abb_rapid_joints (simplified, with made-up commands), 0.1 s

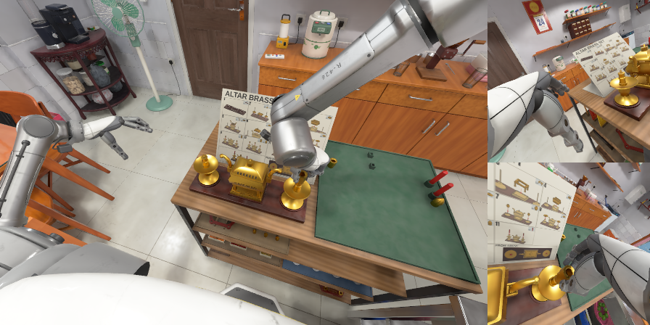R joints 122 21 -123 110 -95 65 -32, 502 -41 179, 0 0 -100, 77 -64 0, 31, tips 15 27 135, 26 75 136, 7 74 135, -11 44 71. L joints -13 48 34 115 93 -69 -20, 467 524 177, 25 -38 -89, -88 30 -38, 104, tips 9 10 133, 25 -112 135, 6 -113 135, -11 -113 131. Torso joints 798. Base. Camera 127 27 652, 60 19 -78, 30 -95 0
T_ROB_R: MoveAbsJ [122.2,20.9,-122.8,109.6,-95.1,65.2,-32.1], v10, fine, tool0;
T_ROB_R: g_MoveTo 31.2;
T_ROB_R: Set_thumb [14.6,26.8,134.6];
T_ROB_R: Set_index [25.6,74.5,135.6];
T_ROB_R: Set_middle [6.7,74.0,135.5];
T_ROB_R: Set_ring [-10.9,43.6,70.9];
T_ROB_L: MoveAbsJ [-13.5,48.3,34.4,114.7,92.7,-68.6,-19.7], v10, fine, tool0;
T_ROB_L: g_MoveTo 103.7;
T_ROB_L: Set_thumb [8.8,10.0,133.1];
T_ROB_L: Set_index [24.9,-112.4,134.9];
T_ROB_L: Set_middle [6.5,-112.6,135.3];
T_ROB_L: Set_ring [-11.3,-113.2,131.3];
Set_torso [798.4];
Set_base [0.0,0.0,0.0];

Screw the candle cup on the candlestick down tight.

T_ROB_R: MoveAbsJ [122.2,20.9,-122.8,109.6,-95.0,65.2,-32.0], v10, fine, tool0;
T_ROB_R: g_MoveTo 20.9;
T_ROB_R: Set_thumb [15.6,33.0,134.6];
T_ROB_R: Set_index [25.6,68.9,135.6];
T_ROB_R: Set_middle [6.7,69.0,135.5];
T_ROB_R: Set_ring [-10.9,43.2,70.4];
